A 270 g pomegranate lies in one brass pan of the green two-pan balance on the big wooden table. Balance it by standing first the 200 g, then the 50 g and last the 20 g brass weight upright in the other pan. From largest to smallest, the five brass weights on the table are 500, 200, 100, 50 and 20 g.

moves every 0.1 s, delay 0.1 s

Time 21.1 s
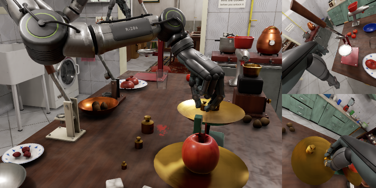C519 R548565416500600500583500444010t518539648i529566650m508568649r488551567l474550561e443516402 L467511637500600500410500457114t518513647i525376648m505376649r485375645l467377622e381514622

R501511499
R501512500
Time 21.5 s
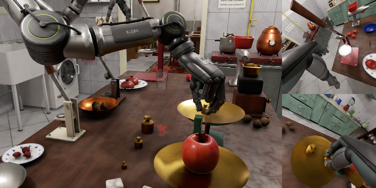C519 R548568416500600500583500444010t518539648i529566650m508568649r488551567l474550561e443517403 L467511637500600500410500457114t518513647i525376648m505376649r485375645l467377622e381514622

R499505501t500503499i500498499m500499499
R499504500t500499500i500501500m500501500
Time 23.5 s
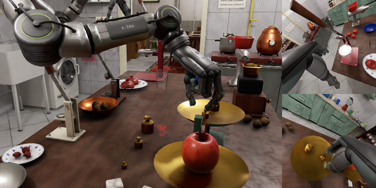C519 R543563415501600500581499442031t517531648i528580650m508580649r488548579l474547571e440516398 L467511637500600500410500457114t518513647i525376648m505376649r485375645l467377622e381514622

R429509477500517501500
R429515475500518501500
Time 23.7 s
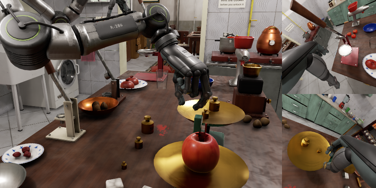C519 R534562412501600500577499436031t517531648i528580650m508580649r488548579l474547571e433517392 L467511637500600500410500457114t518513647i525376648m505376649r485375645l467377622e381514622

R430522474500519501500
R432526473500519501500
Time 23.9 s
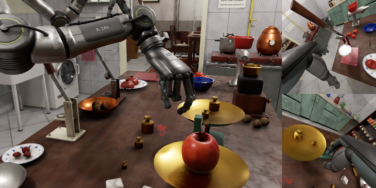C519 R523564408501600500571499429031t517531648i528579650m508580649r488548579l474547571e426519387 L467511637500600500410500457114t518513647i525376648m505376649r485375645l467377622e381514622

R434532473500520501500
R437536472500519501500
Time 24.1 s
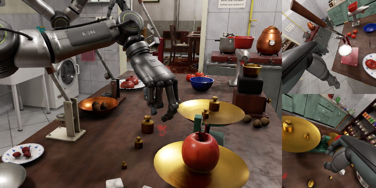C519 R513568404501600500563499422031t517531648i528579650m508580649r488548579l474547571e419520384 L467511637500600500410500457114t518513647i525376648m505376649r485375645l467377622e381514622

R444541474500517500500
R452543477500514500500
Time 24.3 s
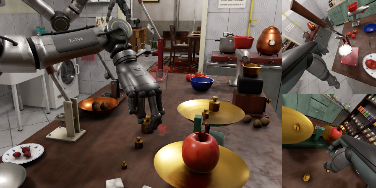C519 R505572401501600500557500418031t517531648i528579650m508580649r488548579l474547571e411522381 L467511637500600500410500457114t518513647i525376648m505376649r485375645l467377622e381514622

R465539483500509500500
R477532490
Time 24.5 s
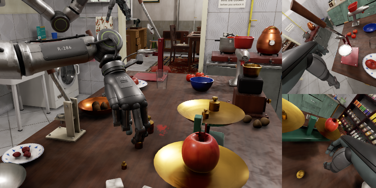C519 R495580396501600500547500412031t517531648i528579650m508580649r488548579l474547571e404524380 L467511637500600500410500457114t518513647i525376648m505376649r485375645l467377622e381514622

R488521495
R494511499500501500500
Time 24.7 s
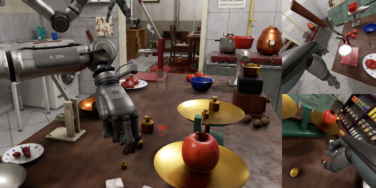C519 R491586394501600500544500410031t517531648i528579650m508580649r488548579l474547571e400526380 L467511637500600500410500457114t518513647i525376648m505376649r485375645l467377622e382514622

hold
hold
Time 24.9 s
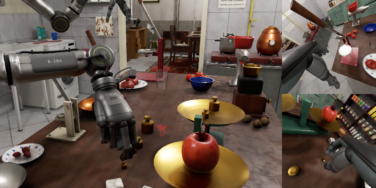C519 R490589393500600500544500410031t517531648i528579650m508580649r488548579l474547571e399527381 L467511637500600500410500457114t518513647i525376648m505376649r485375645l467377622e382514622

hold
R499505500
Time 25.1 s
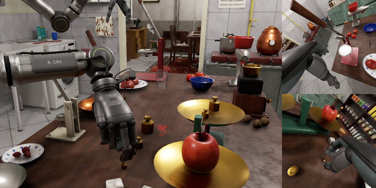C519 R489589393500600500543500410031t517531648i528579650m508580649r488548579l474547571e398527381 L467511637500600500410500457114t518513647i525376648m505376649r485375645l467377622e382514622

R499511500
R499518500
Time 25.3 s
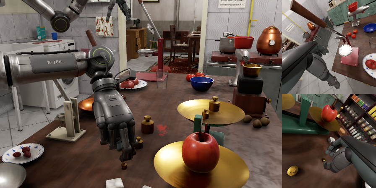C519 R489589393500600500543500410031t517531648i528579650m508580649r488548579l474547571e398527381 L467511637500600500410500457114t518513647i525376648m505376649r485375645l467377622e382514622

R499521501500500501500t500503500i500497500m500498500
R499520500t500506500i500493500m500495500
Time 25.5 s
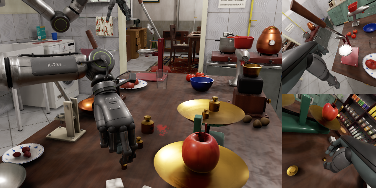C519 R489592393500600500543500410031t517531648i528579650m508580649r488548579l474547571e398528383 L467511637500600500410500457114t518513647i525376648m505376649r485375645l467377622e382514622

R499515500m500495500
R499509501t500505500i500493500m500494500
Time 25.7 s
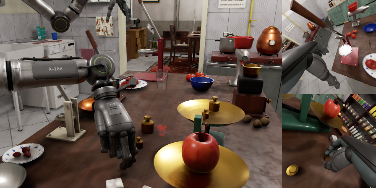C519 R489595393500600500543500410028t518533648i528578650m508579649r488548579l474547571e398529385 L467511637500600500410500457114t518513647i525376648m505376649r485375645l467377622e382514622

Rt500505500i500493500m500494500
Rt500505500i500493500m500494500
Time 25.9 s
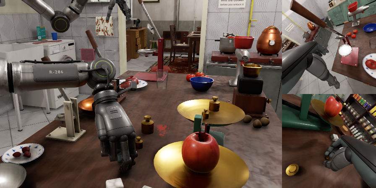C519 R489598393499600500543500410019t518537648i529572650m508575649r488548579l474547571e398530386 L467511637500600500410500457114t518513647i525376648m505376649r485375645l467377622e382514622

Rt500505500i500493500m500494500
Rt500505500i500492499m500494500
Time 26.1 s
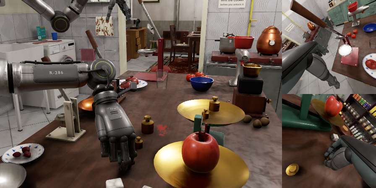C519 R489598393499600500543500410011t518540648i529568650m508571649r488548579l474547571e398530386 L467511637500600500410500457114t518513647i525376648m505376649r485375645l467377622e382514622

Rt500501500i499497499m500494500
Rm500497500
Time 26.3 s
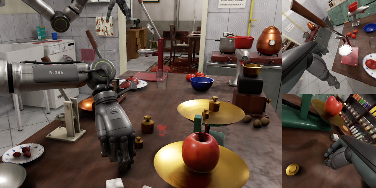C519 R489598393499600500543500410007t517541649i529566650m508567650r488548579l474547571e398530386 L467511637500600500410500457114t518513647i525376648m505376649r485375645l467377622e382514622

Rt501507498i499495499m500498499r500500499
Rt502512497i499493498m499497498r500500497l501500497
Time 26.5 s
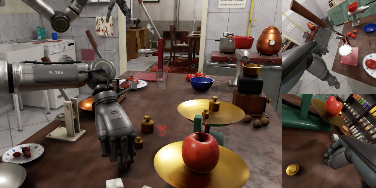C519 R489598393499600500543500410007t517541649i529565650m508566650r488548579l474547571e398530386 L467511637500600500410500457114t518513647i525376648m505376649r485375645l467377622e382514622

Rt502515496i498492498m499496497r500500496
R499499500i498493497
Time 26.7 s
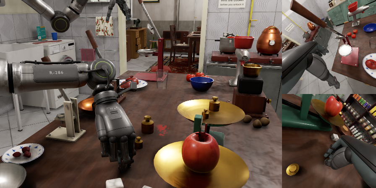C519 R489598393499600500543500410006t517541649i529564650m508566650r488548578l474547571e398530386 L467511637500600500410500457114t518513647i525376648m505376649r485375645l467377622e382514622

R500494500500500499500t502513496r500500497l501501497
R502488500i498492497m500495498r500500497
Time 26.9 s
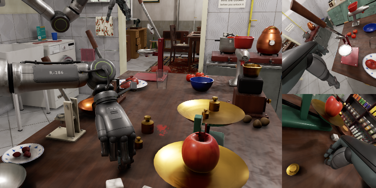C519 R490598393499600500543500410004t517543649i529564650m507566649r488548575l475547568e398531386 L467511637500600500410500457114t518513647i525376648m505376649r485375645l467377622e382514622

R511479501
R522473503500499499500r500500497l500500497
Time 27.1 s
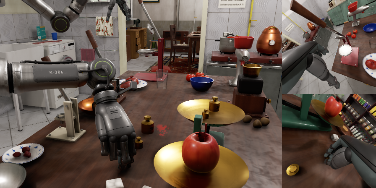C519 R490597393500600500543500410004t517543648i529564650m507566649r489548573l475547566e398530386 L467511637500600500410500457114t518513647i525376648m505376649r485375645l467377622e382514622

R536468507500496500500
R547464512500493500500r500501497l500500497
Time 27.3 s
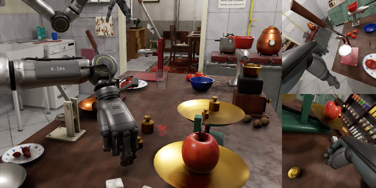C519 R492593393500600500543500410004t517543648i529565650m507566649r489548572l475548565e400529385 L467510637500600500410500457114t518513647i525376648m505376649r485375645l467377622e382514622

R552458517500489500500r500501497l500501497
R552454520500486500500
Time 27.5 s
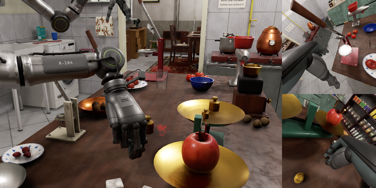C519 R499589395500600500546500411004t517543648i529565650m507566649r489548570l475548563e406527385 L467511637500600500410500457114t518513647i525376648m505376649r485375645l467377622e382514622

R550451522500484500500r499501498
R549450524500483499500l500501499
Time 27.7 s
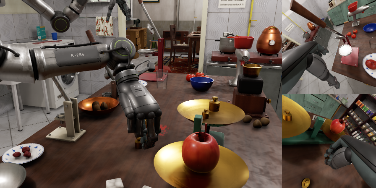C519 R507582398500600500552500414004t517543648i529565650m507566649r489549568l475548561e413525386 L467511637500600500410500457114t518513647i525376648m505376649r485375645l467377622e382514622

R549450526500483499500
R550453528500483499500r500502499
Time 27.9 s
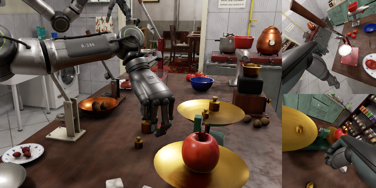C519 R515575401500600500559500419004t517543648i529565650m507566649r488549568l474549561e420522386 L467511637500600500410500457114t518513647i525376648m505376649r485375645l467377622e382514622

R553458529500484500500
R556465530500484500500
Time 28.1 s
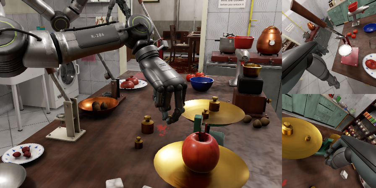C519 R523567405500600500566500425004t517543648i529565650m507566649r488550567l474549561e426519388 L467511637500600500410500457114t518513647i525376648m505376649r485375645l467377622e381514622

R560476531500484499500
R562488530500485499500
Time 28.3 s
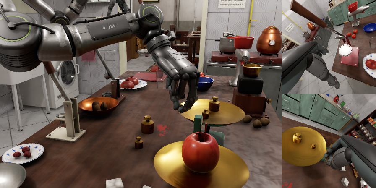C519 R532562410500600500572500431004t517543648i529565650m507566649r488551567l474549560e433517391 L467511637500600500410500457114t518513647i525376648m505376649r485375645l467377622e381514622

R558503527500488499500
R552514522500492499500
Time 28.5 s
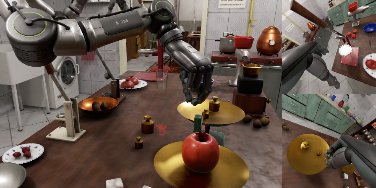C519 R539559413500600500577500436004t517543648i529565650m507566649r488551567l474549560e440515397 L467511637500600500410500457114t518513647i525376648m505376649r485375645l467377622e381514622

R538520516
R524519510
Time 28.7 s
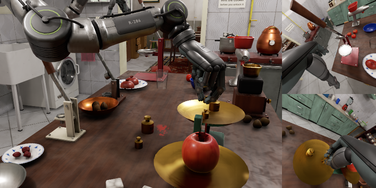C519 R549560417499600500581501441004t517543648i529565650m507566649r488551567l474549560e447514404 L467511637500600500410500457114t518513647i525376648m505376649r485375645l467377622e381514622

R511513505
hold
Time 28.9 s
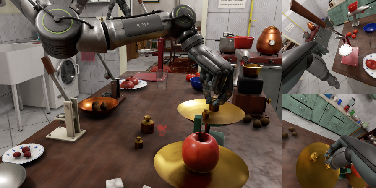C519 R556564420499600500582501443004t517543648i529565650m507566649r488551567l474549560e450513409 L467511637500600500410500457114t518513647i525376648m505376649r485375645l467377622e381514622

R500502501500500499500
R499500501
